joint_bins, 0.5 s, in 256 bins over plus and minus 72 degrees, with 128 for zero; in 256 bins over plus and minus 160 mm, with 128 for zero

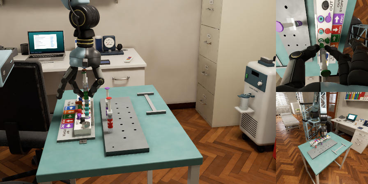R joints 8 22 -20 130 12 33 152, 476 -202 106, -6 2 -100, -98 16 6, 12, tips 0 -19 175, 30 95 176, 0 16 178, -30 95 176. Torso joints 523. Camera 395 -1228 466, 25 91 -34, 96 -27 -1

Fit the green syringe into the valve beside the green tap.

128 128 128 128 128 128 128 30 128 122 129 128 129 128 128 135 129 128 129 128 128
